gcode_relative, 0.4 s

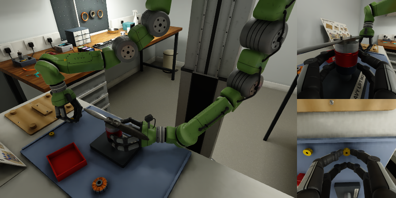R 474 -405 35, -1 20 -98, -100 -2 1, 13, tips 19 -14 146, 18 15 147, -18 6 143, -18 -4 143. L 466 -147 86, 51 -86 0, -86 -51 0, 49, tips 19 32 146, 18 -33 146, -18 -34 146, -18 33 146. Base. Camera 784 212 549, -69 -46 -56, -56 83 0

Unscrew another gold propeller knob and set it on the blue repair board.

T1 G91 G1 X-0.3 Y0.0 Z-4.9 A-0.2 B0.0 C-0.1 S0.1
T2 G91 G1 X0.0 Y0.0 Z0.0 A0.0 B0.0 C0.0 S34.4
